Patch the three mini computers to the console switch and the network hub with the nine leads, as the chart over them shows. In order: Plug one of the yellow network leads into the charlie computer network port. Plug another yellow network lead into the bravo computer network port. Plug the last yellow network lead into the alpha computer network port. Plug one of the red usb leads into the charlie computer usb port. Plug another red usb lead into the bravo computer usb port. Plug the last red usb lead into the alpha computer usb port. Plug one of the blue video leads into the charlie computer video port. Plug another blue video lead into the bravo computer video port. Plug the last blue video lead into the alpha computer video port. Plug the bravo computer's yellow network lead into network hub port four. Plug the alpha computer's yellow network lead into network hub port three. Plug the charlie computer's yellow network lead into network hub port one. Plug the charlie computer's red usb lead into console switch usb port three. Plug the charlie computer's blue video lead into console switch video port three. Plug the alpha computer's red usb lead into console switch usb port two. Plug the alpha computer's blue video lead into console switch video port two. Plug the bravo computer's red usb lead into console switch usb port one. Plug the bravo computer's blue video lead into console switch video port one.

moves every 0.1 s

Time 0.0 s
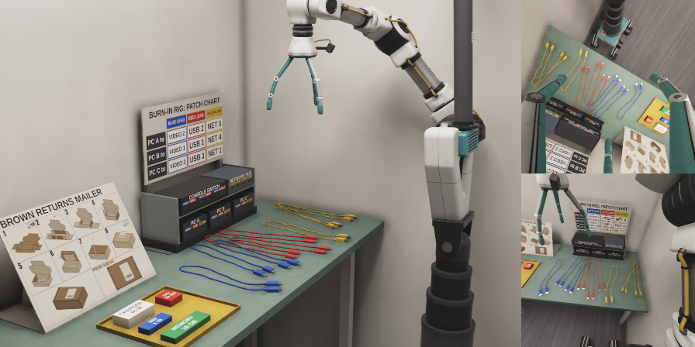C514 R531575746500600500449500414175t500404700i583548700m417548700e605526795

R501499498t500502500i498499500m502499500
Rt500507500i493496501m507496501
Rt500525505i477487506m523487506
Rt500529506i475486506m525486506
Rt500529504i475485504m525485504
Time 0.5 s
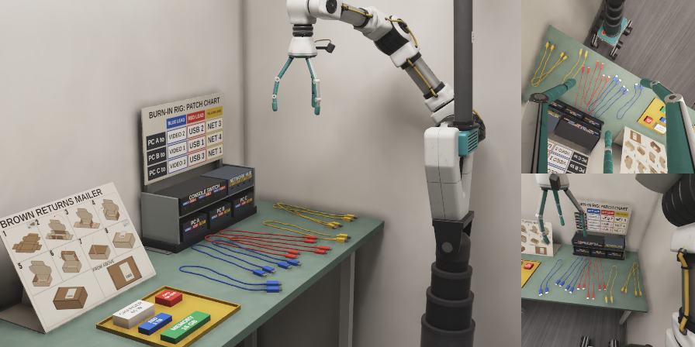C514 R531575746500600500449500414133t500427704i563536705m437536705e605526795

Rt500529502i475485502m525485502
Rt500529500i475485500m525485500
Rt500529498i477487499m525486499
Rt500528496i484491497m523487497
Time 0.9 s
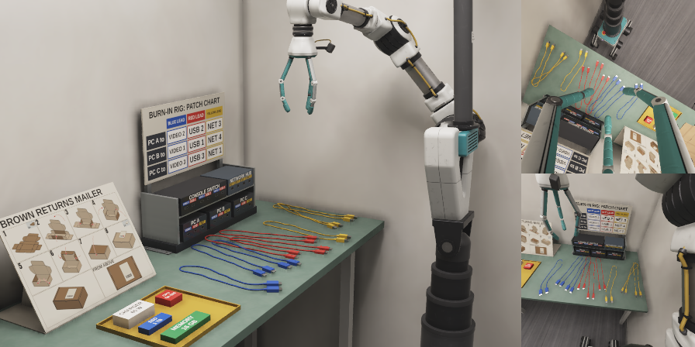C514 R531575746500600500449500414059t500466705i532518706m468518706e605526795

Rt500523494i489494496m517490495
Rt500514496i492496496m512493495
Ri494497496m507496496
hold
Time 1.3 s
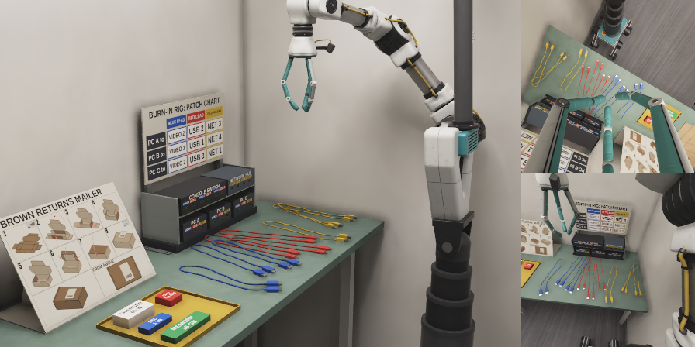C514 R531575746500600500449500414019t500488700i519511701m487507700e605526795

Ri498499499
hold
hold
hold
R501499497
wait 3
R501500499
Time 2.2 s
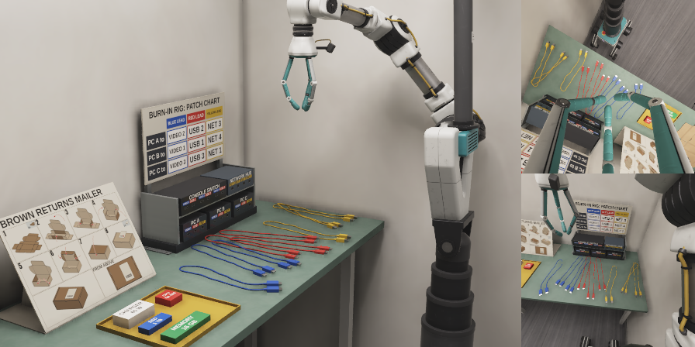C514 R531575745500600500449500414017t500489700i517510700m489506699e605526795

R501505500
R501514503500501500500
R501529509500505500500
R502543514500509500500e503503525
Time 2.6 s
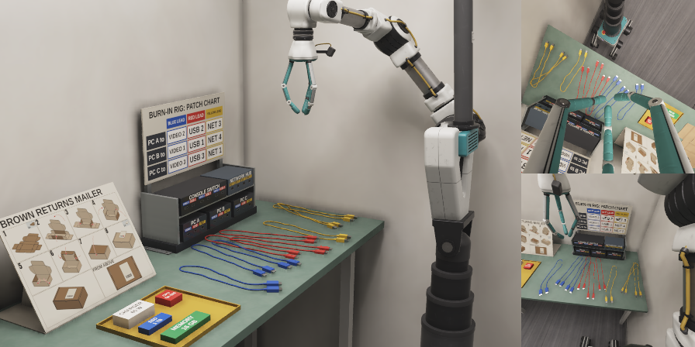C514 R531579746500600500447500415017t500489700i517510700m489506699e605526798

R503557520500515500500e506503529
R504566522500518500500e506504528
R505571523500520500500e504507527
R504573524500520500500e502508524
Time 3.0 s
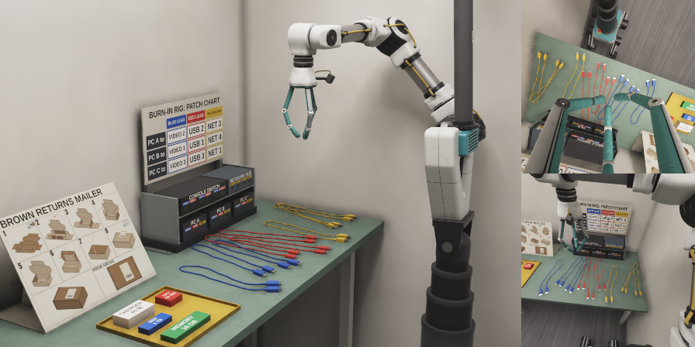C514 R532601754500600500432500427017t500489700i517510700m489506699e607527808

R504572524500521500500e500508520
R504569523500520500500e498508516
R504561520500516501500e496508512
R503551516500512501500
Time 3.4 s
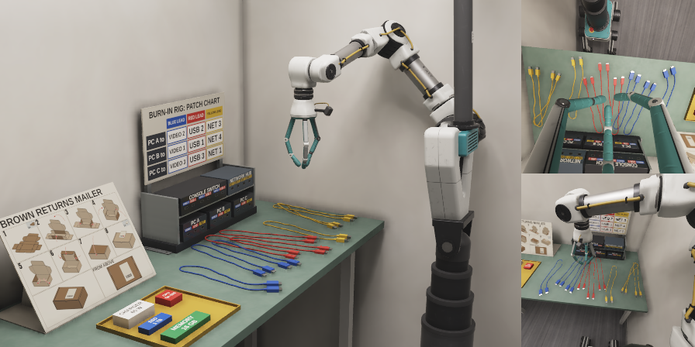C514 R534625763500600500417500444017t500489700i517510700m489506699e607530813

R502536511
R502523506
R501511503501501500500
hold
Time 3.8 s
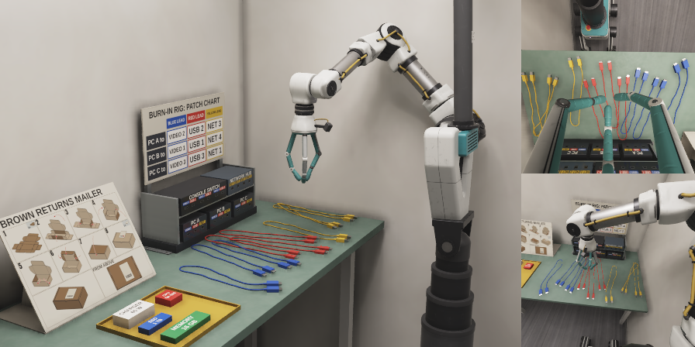C514 R534635766500600500414500449017t500489700i517510700m489506699e605532816

hold
hold
hold
hold
R504504499500498500500
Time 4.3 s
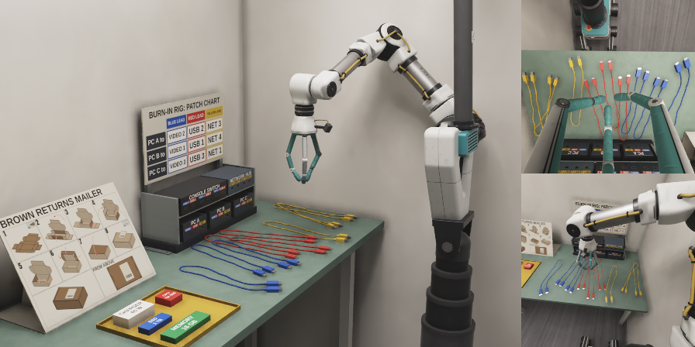C514 R534635766500600500414500450017t500489700i517510700m489506699e605532815

R508509500499495500500
R514517503499485501500e503506516
R518521504498474501500e503511524
R521524505497463501500e502518532
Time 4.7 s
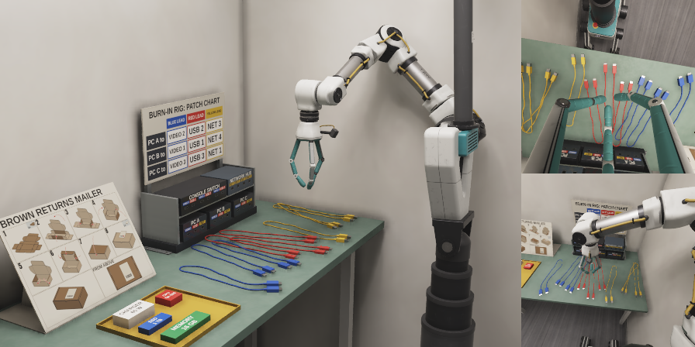C514 R539641767499600499425498433017t500489700i517510700m489506699e606533820

R521524505496456500500e501525538
R521524505495452500500e500529538
R521524505495451499500e499531536
R501499501500499500500
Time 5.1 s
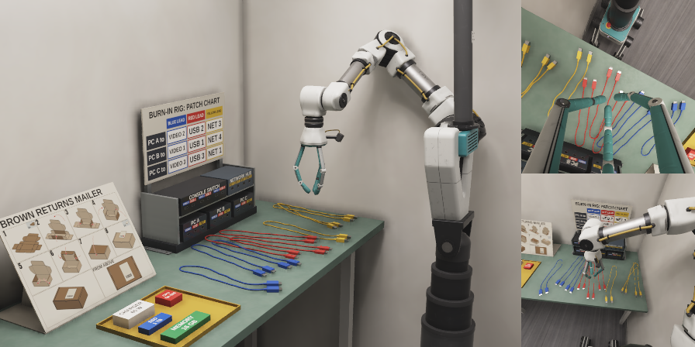C514 R542645768500600496444497417017t500489700i517510700m489506699e606538827

hold
hold
hold
hold
B500501500
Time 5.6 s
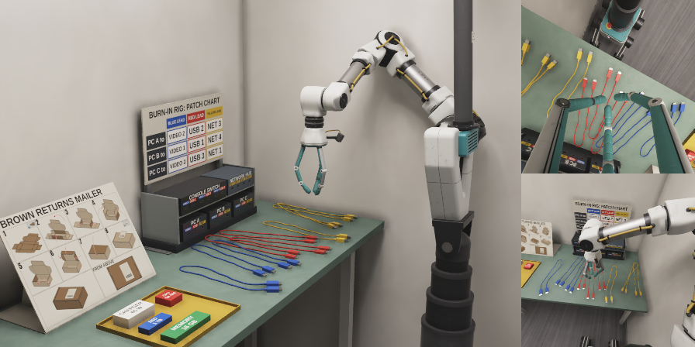C514 R542645768500600496446497416017t500489700i517510700m489506699e607538827

B500506500
B501515500
B502527500
B503537500
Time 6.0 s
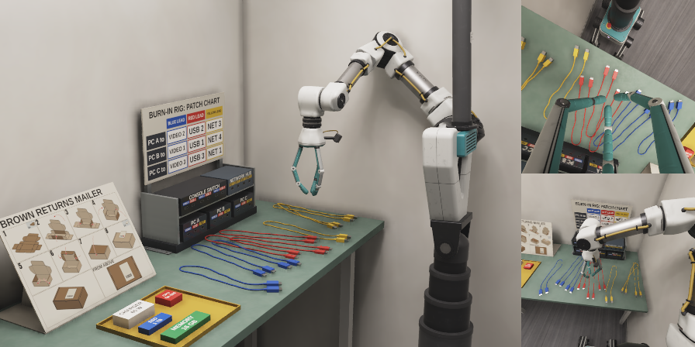C514 R539645764499600495445496416017t500489700i517510700m489506699e603538823

B503547500
R497500493 B503555500
B503561500
B504564501
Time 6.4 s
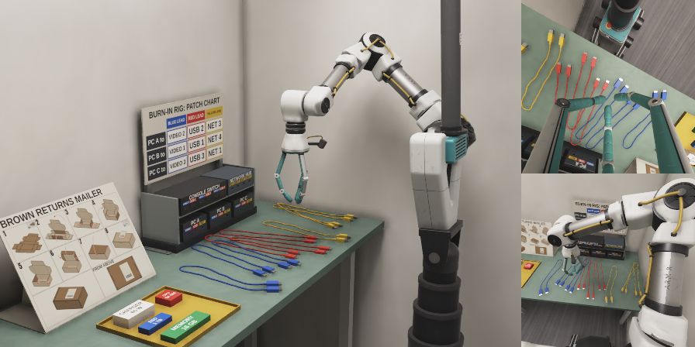C514 R525646742500600496445497416017t500489700i517510700m489506699e589538802

B504567501
B505569500
B505569500
B505567500
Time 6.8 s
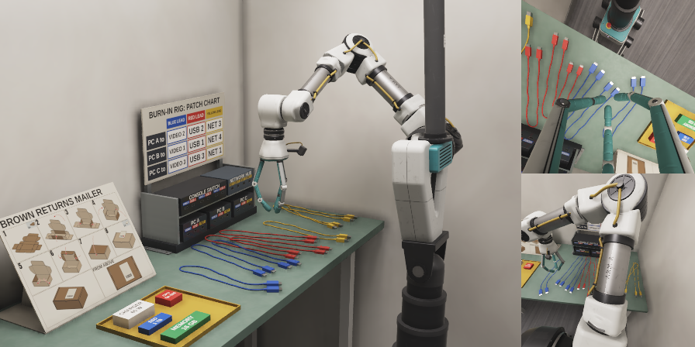C514 R508646718500600496446497416017t500489700i517510700m489506699e574538780

B504564500
B503560500
B503553501
B503545501
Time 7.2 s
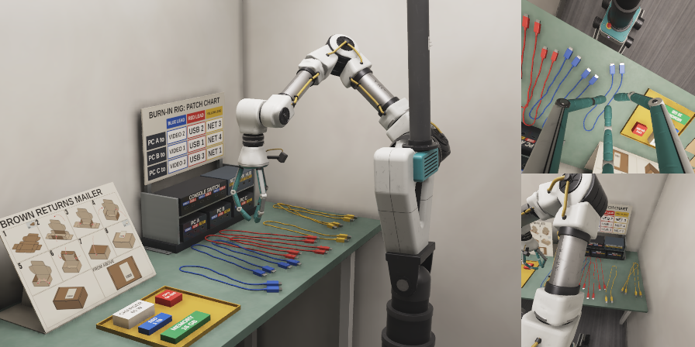C514 R494646697500600496446497416017t500489700i517510700m489506699e560538759

B502536500
B501526500
B501516500
hold
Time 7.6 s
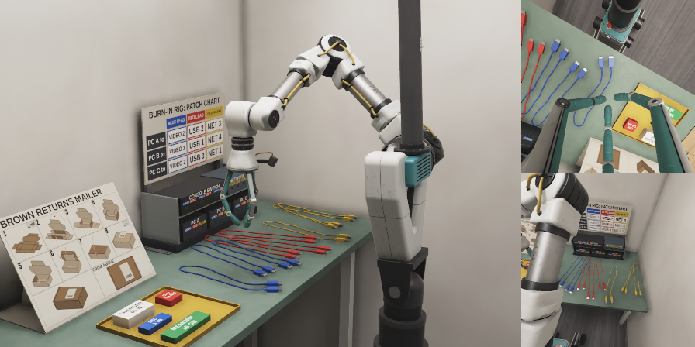C514 R489646689500600496446497416017t500489700i517510700m489506699e554538750

hold
hold
hold
hold
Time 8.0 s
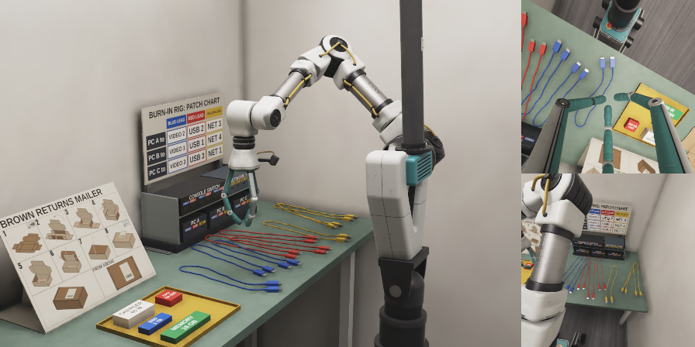C514 R489645691500600496446496416017t500489700i517510700m489506699e554538750

hold
hold
hold
hold
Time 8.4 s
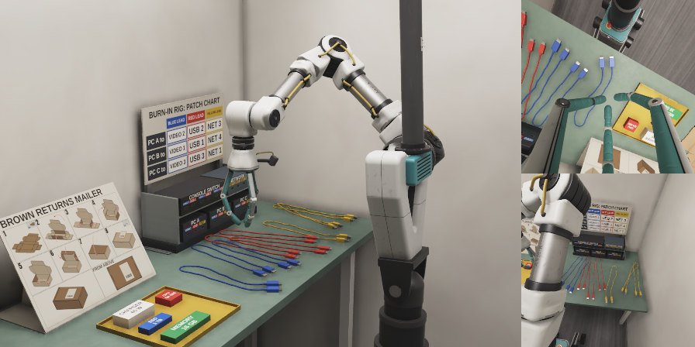C514 R489646690500600496446496416017t500489700i517510700m489506699e553538749

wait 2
R501496498e497509511
R501489498e493520523
R501481499e491525531
R500473500e491524530
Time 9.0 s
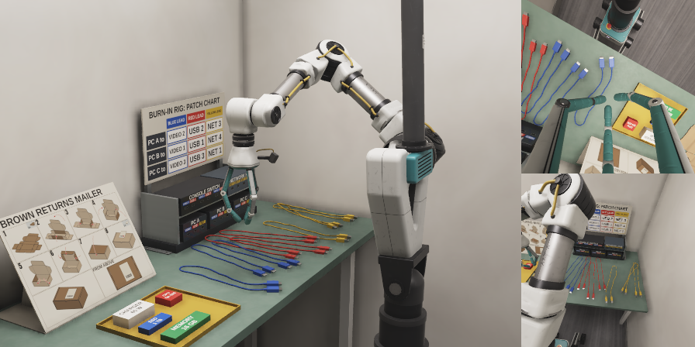C514 R489643690500600496446497416017t500489700i517510700m489506699e551543755

R500467499e492520525
R500467498e493513518
R500469498e495507513
R500473499e496503509
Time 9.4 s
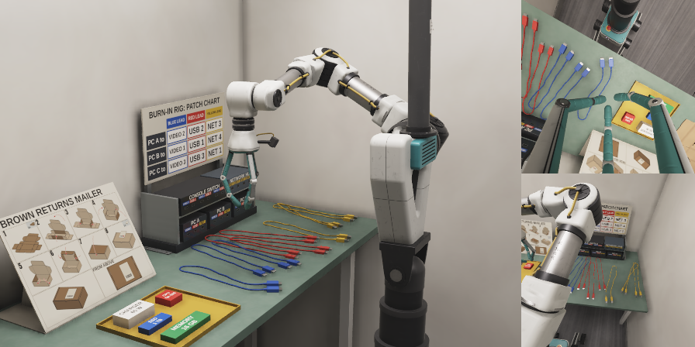C514 R489632690500600496446496416017t500489700i517510700m489506699e549547762

R500475498e496502507
R500478499e496501506
R500476499e496502506
R500477499e495505506
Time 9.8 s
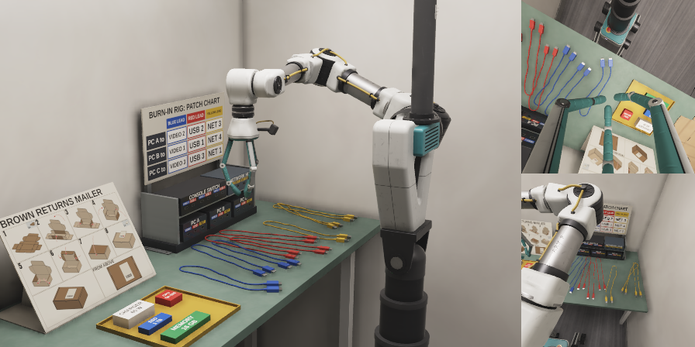C514 R489623690500600496446496416017t500489700i517510700m489506699e548547763

R500479498e494508506
R500486498e494514505
Re495516504
R501499499
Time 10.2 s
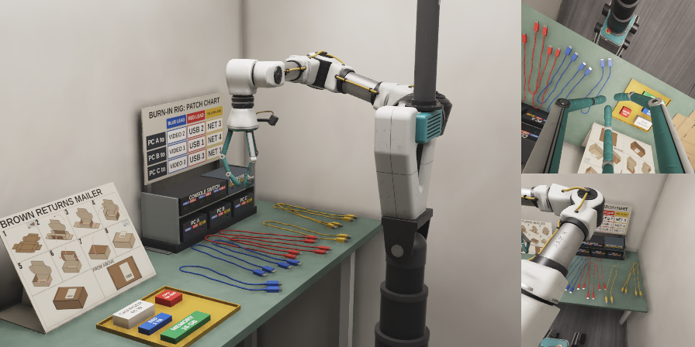C514 R489618690500600496446496416017t500489700i517510700m489506699e545551765

hold
hold
hold
R504499504
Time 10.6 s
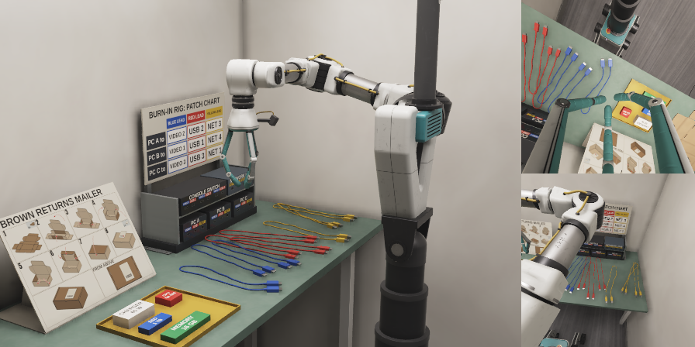C514 R489618690500600496446496416017t500489700i517510700m489506699e545553765

R508501511500501500500
R517503525500503500500
R525506537501505500500
R532508550501508500500
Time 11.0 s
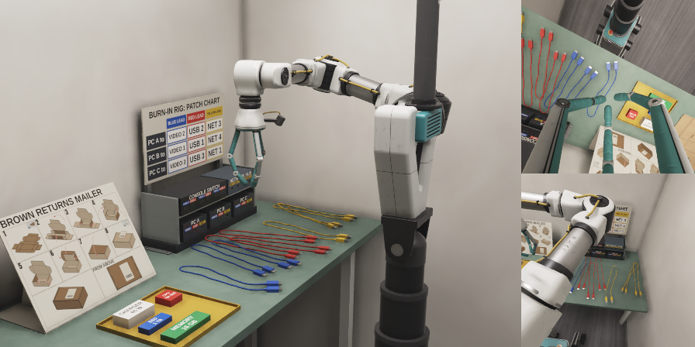C514 R495620700500600496443497418017t500489700i517510700m489506699e551554772

R537510557501511500500e554509542
R540510561501513500500e561508541
R541511562502514499500e565508538
R540511562502514499500e566510533
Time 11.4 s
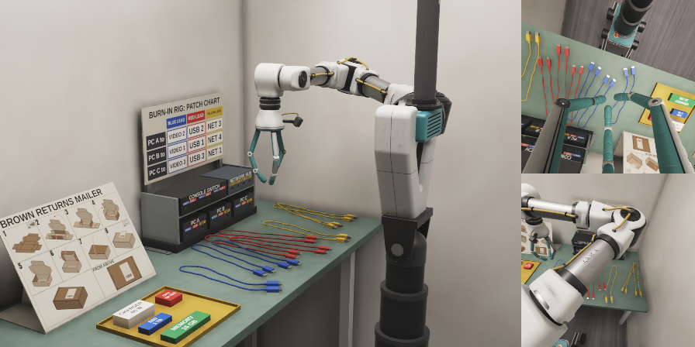C514 R508624721499600497431497428017t500489700i517510700m489506699e571557786

R540511562502514499500e569512529
R540510562502514499500e570513524
R540511562502514499500e571513519
R539510561502513499500
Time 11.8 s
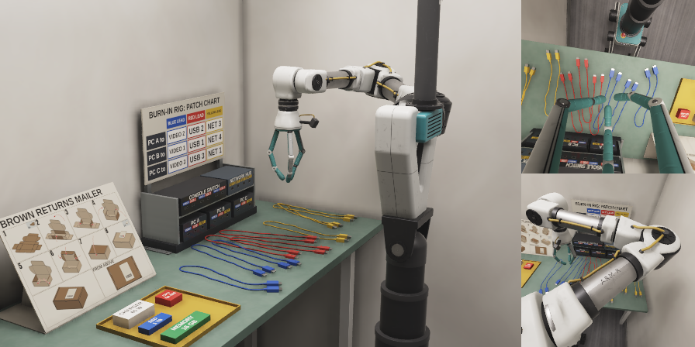C514 R522628743499600499420499440017t500489700i517510700m489506699e595561795

R538510559502512499500
R534508552501510499500
R529507543501507499500
R520504530
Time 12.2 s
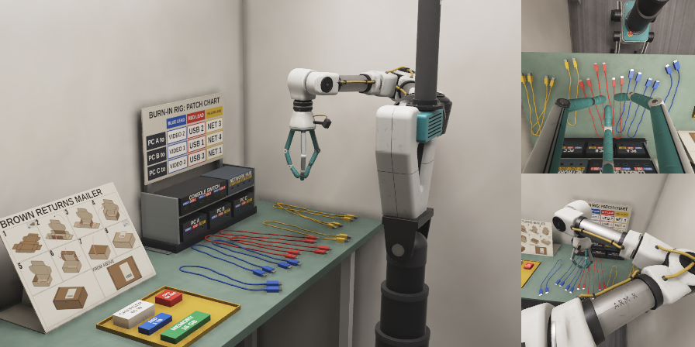C514 R533631762500600499414499450017t500489700i517510700m489506699e616565797

R512503519
R506501508
hold
hold
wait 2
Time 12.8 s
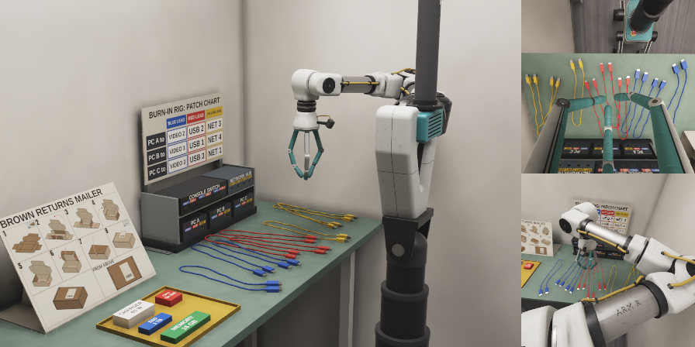C514 R536632765500600500413500450017t500489700i517510700m489506699e621567797

hold
R500498499
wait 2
R503502503
R507507510500497500500
R515515522499489501500
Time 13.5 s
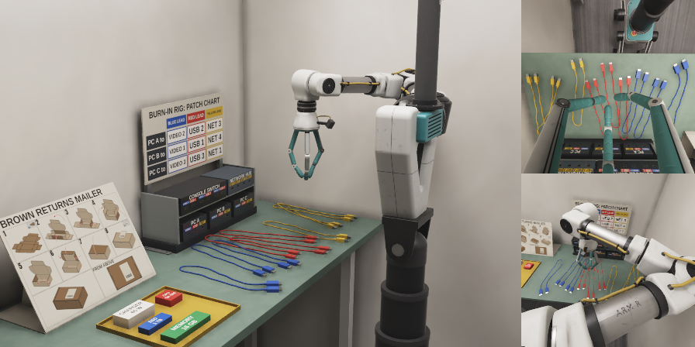C514 R536633767500600500414500449017t500489700i517510700m489506699e622567797

R522522533498478501500
R528527542497465501500
R530529546496455501500
R530529548495449500500e537507493
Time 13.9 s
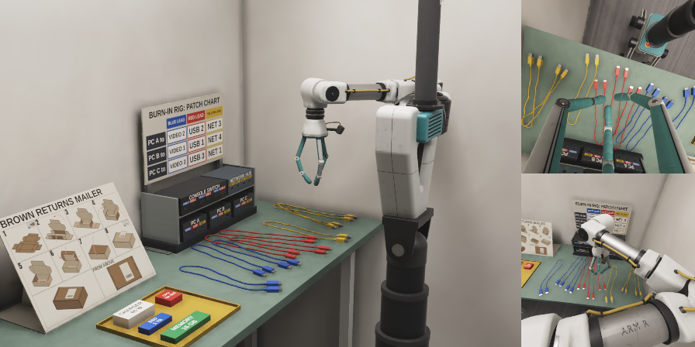C514 R545642780500600496436497423017t500489700i517510700m489506699e636572795

R530528548495447500500e528504493
R530528548495446499500
R531527548496446498500
R531527548496446497500
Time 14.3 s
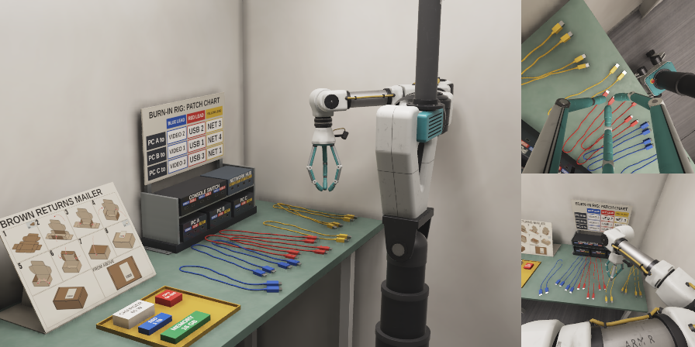C514 R555652796505599490494491401017t500489700i517510700m489506699e643573793

R530526548497446496500
R530527547497446496500
R529527546498446495500
R529529545499446495500
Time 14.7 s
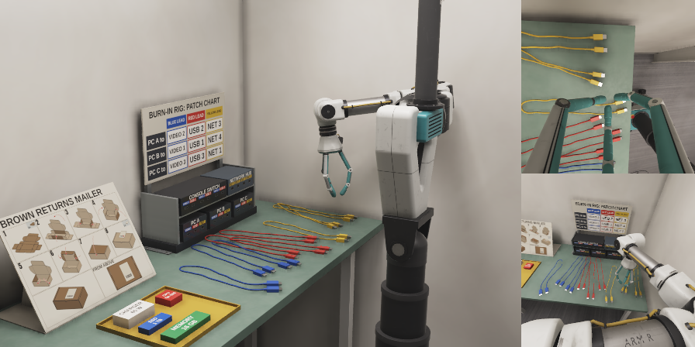C514 R566662813515599492553485417017t500489700i517510700m489506699e643575793

R528531543500449495500
R524533536500458496500
R519532528500470497500
R512527516501483498500e497502501
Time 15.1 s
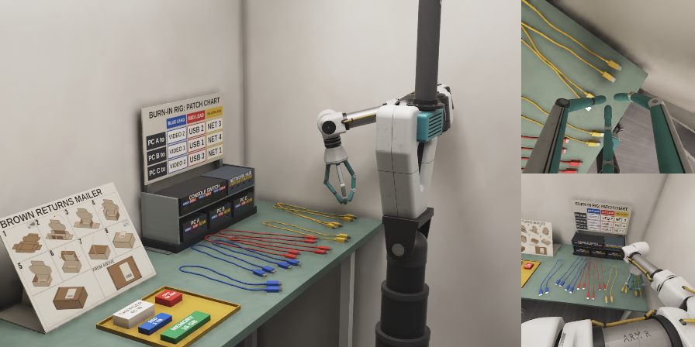C514 R575673828522598501587481454017t500489700i517510700m489506699e642578793

R506520507501492499500
R502510502
R501504499
hold
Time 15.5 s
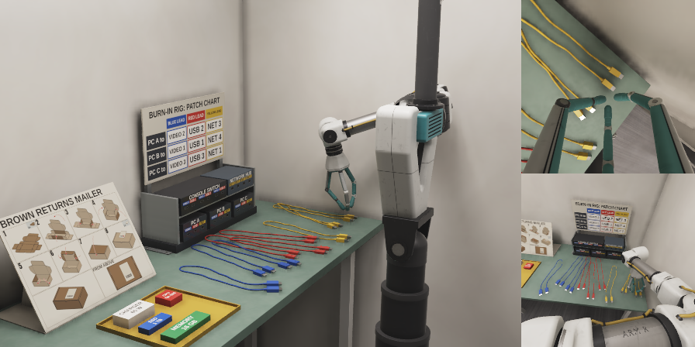C514 R577679830523597503590480460017t500489700i517510700m489506699e641578794

hold
hold
R499500503
R499503508
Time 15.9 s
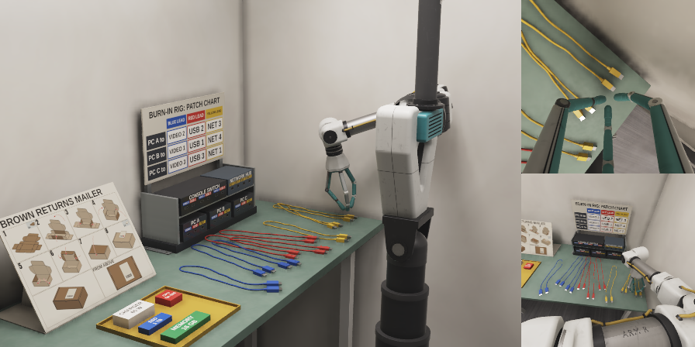C514 R577679831523597503590480460017t500489700i517510700m489506699e641578794

R498508514
R497512517500499500500
R497517515
R498520511
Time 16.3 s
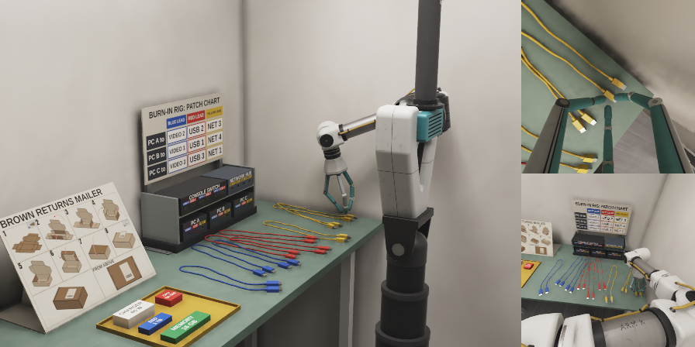C514 R576684837523597503590480461017t500489700i517510700m489506699e637579795

R499520505
R500517502
R501513499
R500508499
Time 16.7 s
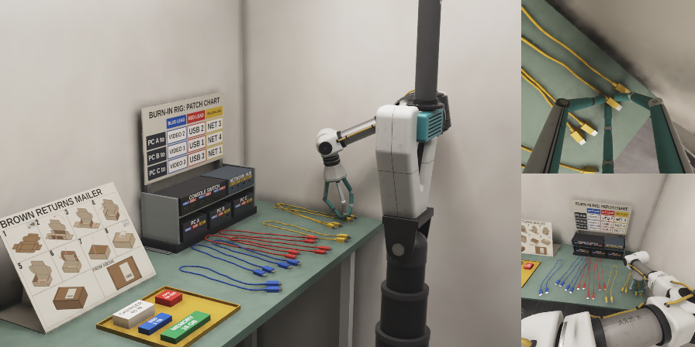C514 R576690838523597503590480461017t500489700i517510700m489506699e634581795

hold
hold
R501500498
hold
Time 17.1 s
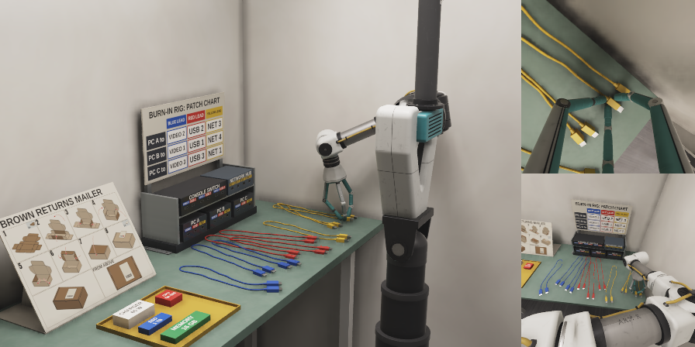C514 R575691838523597503590480461016t500490699i517510700m489506699e633582795

hold
Rt500502500i498499500m502499500
Ri490494500m506497500
hold
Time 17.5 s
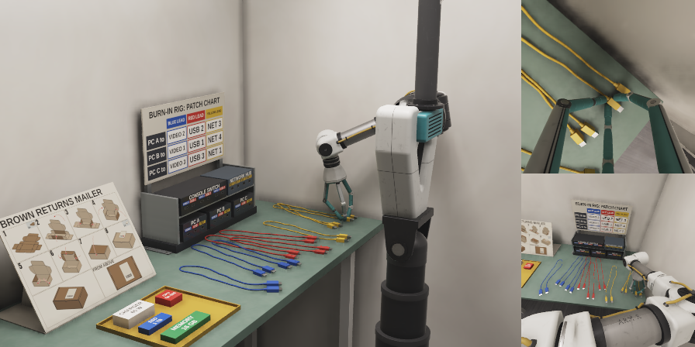C514 R576691838523597503590480461012t500491699i515509701m491505700e633582795

Ri487492499
Ri483490496m508497499
R500499499m511496498
Ri484490495m515495497
Rm518496494
Rm520496492
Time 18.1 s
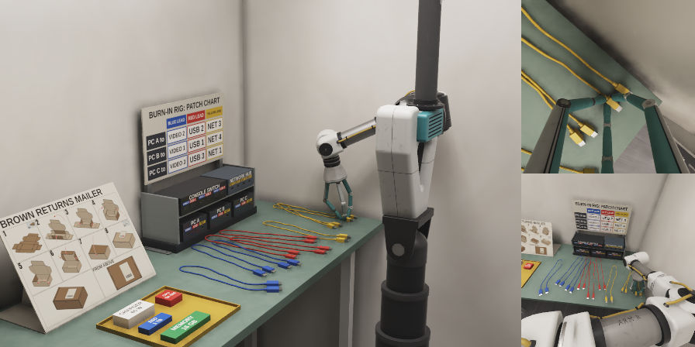C514 R576691838523597503590480461010t500490700i513506703m492503701e633582795

Rt500504499m520498492
hold
hold
R500494499
